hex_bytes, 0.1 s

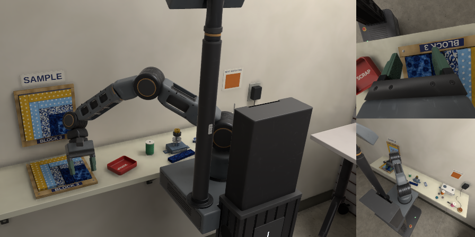R -325 764 1153, 22 82 -53, -88 -7 -48, 67. Base. Camera 1697, 2 42 91, 100 -4 0

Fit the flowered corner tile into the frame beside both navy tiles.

89D794793804810817000800800800
